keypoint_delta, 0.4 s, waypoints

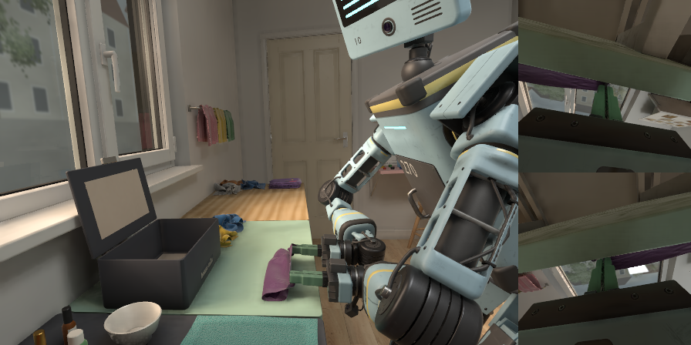R 85 344 848, -99 -6 16, -16 1 -99, 2. L 65 342 676, -99 -5 15, -15 -1 -99, 2. Base. Camera 389, -1 14 99, 100 5 0

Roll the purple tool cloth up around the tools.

R501501501499501495500501504 L500501500500499495501499504 B500500500
